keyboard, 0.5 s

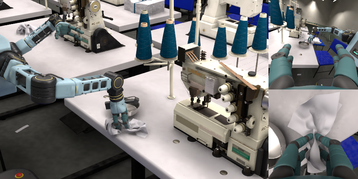R -57 909 1543, 16 98 7, -2 8 -100, 0, tips 19 -6 132, 19 10 132, -19 9 132, -19 -8 132. L -344 674 2069, 45 8 -89, -86 -22 -45, 112, tips 19 66 131, 19 -66 131, -19 -66 131, -19 66 131. Camera 1691, 0 43 90, 100 1 0

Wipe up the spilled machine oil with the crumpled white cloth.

R> d25 f1 w19 i3 q4 l1 L> a1 w1
